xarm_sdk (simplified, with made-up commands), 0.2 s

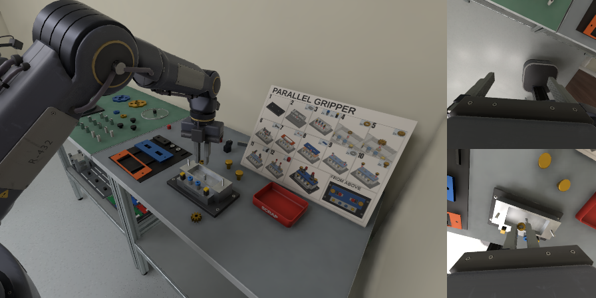R 582 -296 103, -8 -1 -100, 16 -99 0, 17. L 435 297 230, 0 0 -100, 0 -100 0, 110. Base. Camera 93 -574 494, 78 33 -53, 41 -91 4
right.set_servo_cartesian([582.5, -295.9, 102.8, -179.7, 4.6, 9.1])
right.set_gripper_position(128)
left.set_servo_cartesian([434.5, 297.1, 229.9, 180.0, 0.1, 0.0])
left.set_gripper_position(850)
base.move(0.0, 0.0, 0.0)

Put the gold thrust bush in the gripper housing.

right.set_servo_cartesian([574.7, -306.5, 91.4, -179.7, 1.4, 14.1])
right.set_gripper_position(0)
left.set_servo_cartesian([434.2, 296.7, 230.0, 180.0, 0.2, 0.0])
